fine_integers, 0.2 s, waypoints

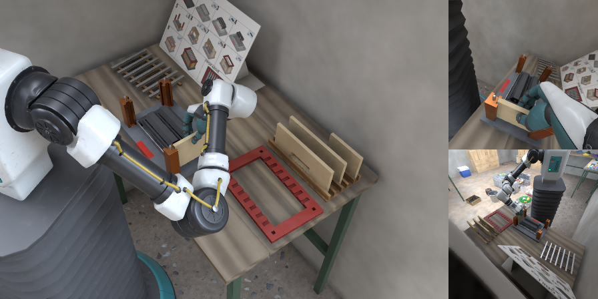R 340 -257 132, -27 18 -95, 50 87 2, 8, tips 14 36 125, 23 59 126, 6 59 125, -10 43 56, -22 42 50. Base. Camera -413 -680 1071, 60 26 -76, 40 -92 0
33977,-25744,13175,-7185,-27332,-1520,795,1404,3579,12479,2323,5861,12558,580,5887,12532,-984,4300,5566,-2201,4180,5049,0,0,0

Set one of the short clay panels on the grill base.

33977,-25744,12375,-7175,-27308,-1401,0,1470,4508,12220,2306,5494,12362,649,5502,12361,-994,4323,5558,-2087,4016,5209,16,-46,-6
